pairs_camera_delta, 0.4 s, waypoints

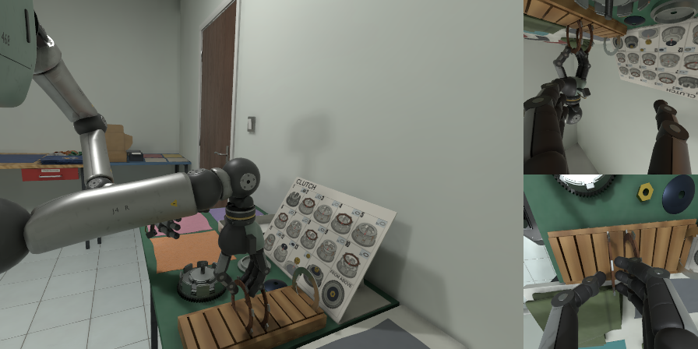R -43 234 561, -1 98 22, 89 -9 45, 13, tips 0 -16 145, 23 14 146, 0 14 147, -23 15 147. L -194 116 726, 94 22 -25, 29 -16 94, 126, tips 0 75 145, 23 -74 147, 0 -74 146, -23 -74 147. Base. Camera 458, 7 -98 -19

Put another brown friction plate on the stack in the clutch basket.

R: position x=+0 y=+0 z=+0 grip=-13 thumb thumb_x=+0 thumb_y=+6 thumb_z=+0 index index_x=+0 index_y=-6 index_z=+0 middle middle_x=+0 middle_y=-8 middle_z=-1 ring ring_x=+0 ring_y=-8 ring_z=-1 | L: thumb thumb_x=+0 thumb_y=-1 thumb_z=+1 index index_x=+0 index_y=+1 index_z=+0 ring ring_x=+0 ring_y=+1 ring_z=+0 | base forward=+0 left=+0 turn_left=+0.0
